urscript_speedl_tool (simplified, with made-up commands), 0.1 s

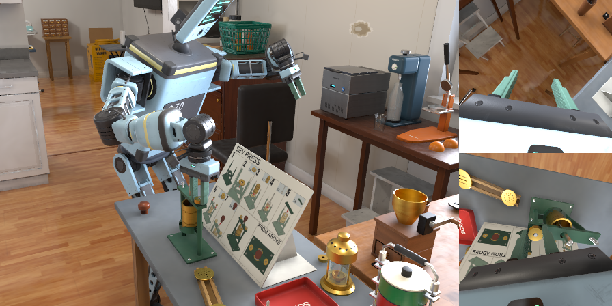R -74 567 1127, 0 100 0, -77 0 64, 27. L 309 419 1822, 44 87 -22, -45 0 -89, 70. Base. Camera 765, 1 35 94, 100 -2 0

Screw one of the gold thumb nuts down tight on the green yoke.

right: speedl(in_tool([0.000, 0.000, 0.000, -0.03, -0.02, 2.09]), a=5)
right: rq_move(215)
left: speedl(in_tool([0.000, 0.000, 0.000, 0.00, 0.00, 0.00]), a=5)
left: rq_move(93)
set_base([0.000, 0.000, 0.00])
